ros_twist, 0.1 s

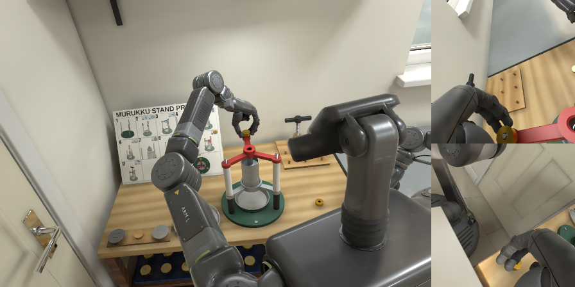R 262 -338 57, 0 0 -100, -18 98 0, 44, tips 15 17 124, 23 76 125, 6 76 125, -10 40 66, -21 39 59. L 584 -48 246, 1 1 -100, -1 100 1, 22, tips 19 -29 124, 24 -65 125, 6 -66 125, -10 -40 60, -21 -39 54. Base. Camera -173 287 794, 78 -23 -58, -36 -93 -11

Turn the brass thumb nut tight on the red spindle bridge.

right_twist: {linear: {x: 0.002, y: -0.005, z: -0.003}, angular: {x: 0.00, y: 0.00, z: 0.00}}
right_gripper: {position: 0.044}
right_thumb: {thumb_x: 0.000, thumb_y: 0.000, thumb_z: 0.000}
right_index: {index_x: 0.000, index_y: 0.000, index_z: 0.000}
right_middle: {middle_x: 0.000, middle_y: 0.000, middle_z: 0.000}
right_ring: {ring_x: 0.000, ring_y: 0.000, ring_z: 0.000}
right_little: {little_x: 0.000, little_y: 0.000, little_z: 0.000}
left_twist: {linear: {x: -0.001, y: -0.009, z: -0.001}, angular: {x: -0.01, y: 0.03, z: 1.18}}
left_gripper: {position: 0.024}
left_thumb: {thumb_x: 0.002, thumb_y: 0.011, thumb_z: 0.001}
left_index: {index_x: 0.001, index_y: -0.016, index_z: 0.003}
left_middle: {middle_x: 0.000, middle_y: -0.018, middle_z: 0.002}
left_ring: {ring_x: 0.000, ring_y: 0.000, ring_z: 0.000}
left_little: {little_x: 0.000, little_y: 0.000, little_z: 0.000}
cmd_vel: {linear: {x: 0.000, y: 0.000}, angular: {z: 0.00}}
